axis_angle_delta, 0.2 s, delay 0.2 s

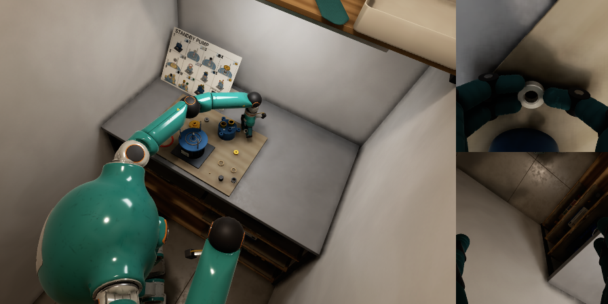R 325 -180 358, 0 0 -100, 0 100 0, 126, tips 0 -75 146, 12 74 147, -12 74 147. L 599 520 17, 1 0 -100, 2 -100 0, 17, tips 0 19 129, 12 -15 131, -12 -17 131. Base. Camera 241 -353 1145, 18 55 -82, 98 -16 11

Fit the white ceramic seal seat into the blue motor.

right position: 0.0 0.0 0.0
left position: 0.0 0.0 1.9; rotation: -0.23 -0.86 0.46 0.1; gripper: 0.3; thumb: 0.0 -0.5 -0.1; index: 0.0 0.4 -0.2; middle: 0.0 0.5 -0.2
base: 0.0 0.0 0.0
